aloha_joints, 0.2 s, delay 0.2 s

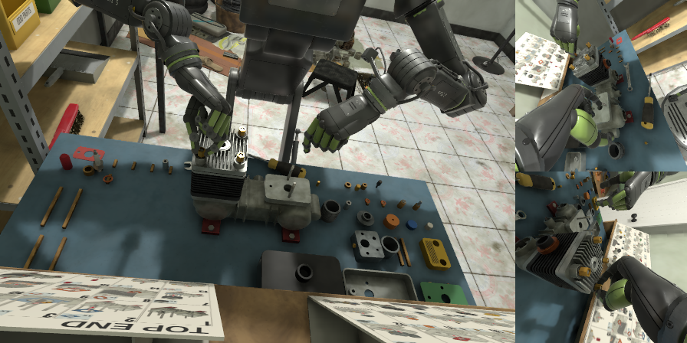R joints 53 66 -63 128 50 -44 -26, 463 -184 220, 65 -12 -75, 18 98 0, 0, tips 12 40 121, 17 60 122, 7 45 63, -10 43 56, -22 42 51. L joints 40 40 -46 124 67 -77 -8, 369 72 182, 0 0 -100, -31 95 0, 39, tips 15 -10 124, 15 -84 125, 7 -43 74, -10 -40 66, -21 -39 60. Torso joints 454. Base. Camera 892 -154 662, -66 13 -74, -1 98 18
[0.705, 0.701, -0.809, 2.161, 1.175, -1.344, -0.140, 0.41, 0.015, -0.010, 0.124, 0.015, -0.084, 0.125, 0.007, -0.043, 0.074, -0.010, -0.040, 0.066, -0.021, -0.039, 0.060, 0.918, 1.155, -1.106, 2.242, 0.878, -0.766, -0.449, 0.00, 0.012, 0.040, 0.121, 0.017, 0.060, 0.122, 0.007, 0.045, 0.063, -0.010, 0.043, 0.056, -0.022, 0.042, 0.051, 0.454, 0.000, 0.000, 0.000]

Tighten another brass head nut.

[0.706, 0.700, -0.810, 2.158, 1.175, -1.345, -0.140, 0.41, 0.015, -0.009, 0.125, 0.015, -0.084, 0.125, 0.007, -0.043, 0.074, -0.010, -0.040, 0.065, -0.021, -0.039, 0.060, 0.914, 1.141, -1.106, 2.234, 0.860, -0.772, -0.435, 0.00, 0.012, 0.038, 0.122, 0.017, 0.061, 0.122, 0.007, 0.045, 0.063, -0.011, 0.042, 0.056, -0.021, 0.041, 0.052, 0.453, 0.000, 0.000, 0.000]
